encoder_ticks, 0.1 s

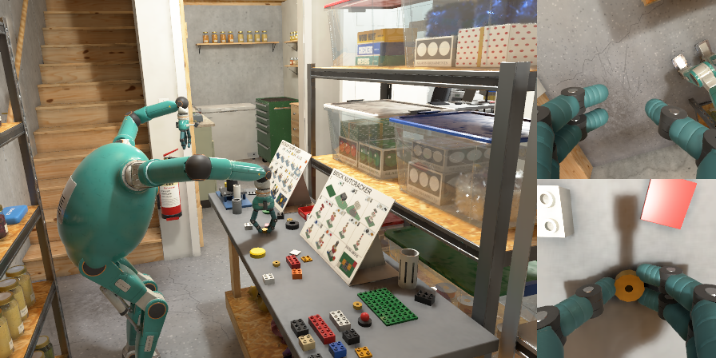R joints 109 99 -96 96 104 -73 35, 484 -464 18, 0 1 -100, 96 -29 -1, 16, tips 0 -17 145, 12 16 147, -12 16 147. L joints 140 96 -88 105 -65 105 -86, 441 347 242, -1 0 -100, -58 -81 0, 31, tips 0 25 145, 12 -23 147, -12 -23 147. Torso joints 384. Base. Camera -259 -1866 683, 46 84 -27, 87 -49 -3
3293,3169,953,3136,3226,1221,2445,16,0,-17,145,12,16,147,-12,16,147,3643,3144,1041,3241,1306,3238,1072,31,0,25,145,12,-23,147,-12,-23,147,384,0,0,2048

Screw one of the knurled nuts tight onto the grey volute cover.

3297,3171,956,3136,3227,1213,2445,1,0,-8,142,12,10,144,-12,10,144,3643,3145,1041,3241,1306,3238,1072,32,0,24,145,12,-24,147,-12,-24,147,384,0,0,2048
